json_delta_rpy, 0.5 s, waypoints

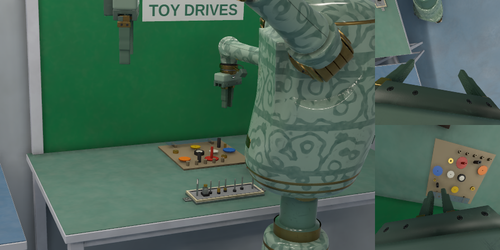R 125 -742 989, 0 1 -100, 70 72 1, 19. L 443 241 1336, 0 0 -100, 0 100 0, 110. Base. Camera 367 1528 1550, -4 -96 -27, -100 3 3

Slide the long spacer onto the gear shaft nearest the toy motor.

{"right": {"position": {"x": -3.2, "y": -17.5, "z": -13.5}, "rotation": {"roll": -0.7, "pitch": 0.2, "yaw": -0.6}}, "left": {"position": {"x": 0.1, "y": 0.3, "z": -0.3}}, "base": {"forward": 0.0, "left": 0.1, "turn_left": 0.0}}
